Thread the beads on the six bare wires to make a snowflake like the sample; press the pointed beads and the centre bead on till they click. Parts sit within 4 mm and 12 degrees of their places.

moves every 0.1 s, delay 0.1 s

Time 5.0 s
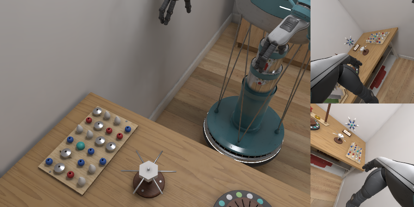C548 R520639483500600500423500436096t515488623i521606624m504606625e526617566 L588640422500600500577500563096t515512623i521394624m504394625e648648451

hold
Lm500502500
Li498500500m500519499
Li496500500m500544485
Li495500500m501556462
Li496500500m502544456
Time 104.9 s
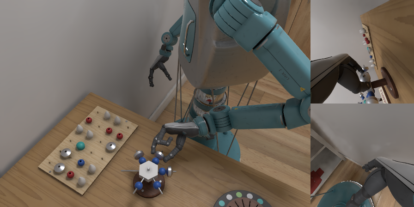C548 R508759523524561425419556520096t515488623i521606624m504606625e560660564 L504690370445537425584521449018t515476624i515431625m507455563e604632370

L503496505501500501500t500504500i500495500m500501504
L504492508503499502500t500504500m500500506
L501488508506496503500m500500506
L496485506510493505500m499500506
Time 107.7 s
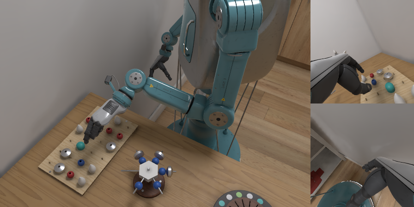C548 R508759523524561425419556520096t515488623i521606624m504606625e561660564 L448686384454585474531543585024t515480624i515426625m506457574e547670396

L477504502515489508500e472496499
L478505502515490507500e474495498
L478507502515490507500e474494495
L478508501514490508500e475493493
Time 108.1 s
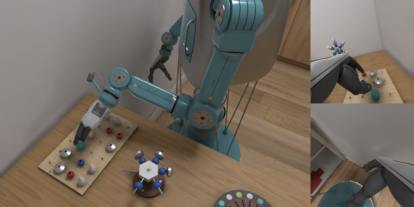C548 R508759523524561425419556520096t515488623i521606624m504606625e560660564 L439688385448584484515527595024t515480624i515426625m506457574e538668396

L479509501514490508500e478494497
L482511501514490507500e482494499
L487513502513492506500e487495498
L492512501510494505500e494498500
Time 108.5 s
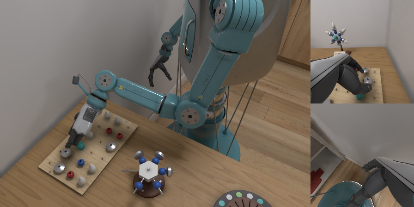C548 R508759523524561425419556520096t515488623i521606624m504606625e560660564 L430692386441580493498507600024t515480624i515426625m506457574e529665394

L497508500505497503500e498500501
L499502500502499501500
hold
hold
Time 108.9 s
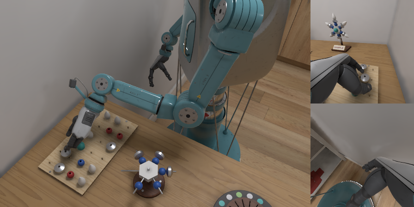C548 R508759523524561425419556520096t515488623i521606624m504606625e560660564 L429694386438579496494500600024t515480624i515426625m506457574e527665394

hold
L500504492
L499509485
L498514485
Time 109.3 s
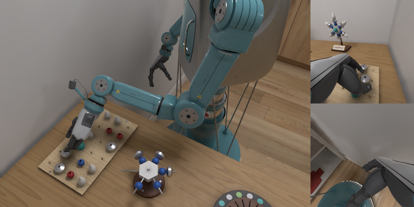C548 R508759523524561425419556520096t515488623i521606624m504606625e560660564 L429696383439579497494500600024t515480624i515426625m506457574e527665393

L497517490
L497516496
L497513499
L498508500
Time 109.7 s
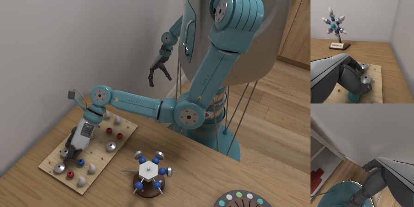C548 R508759523524561425419556520096t515488623i521606624m504606625e560660564 L427703380439579496494500600024t515480624i515426625m506457574e527664393

hold
hold
Lt500498500i500503500
Lt500495500i500505500
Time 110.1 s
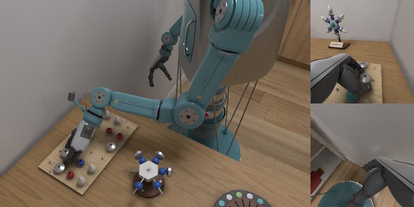C548 R508759523524561425419556520096t515488623i521606624m504606625e560660564 L427704380438579496494500600024t515480624i515426625m506457574e527664393

Li500505500
Lt500496500i500505500
Lt500496500i500506500
Lt500496500
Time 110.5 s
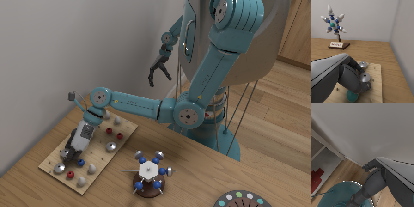C548 R508759523524561425419556520096t515488623i521606624m504606625e560660564 L427704380439579496494500600017t515476624i515431626m506457574e527664393

Lt500499499i500503499
Lt500495499i501506498m500500499
Lt500490498i501510497m500500497
Lt500494499i500505499
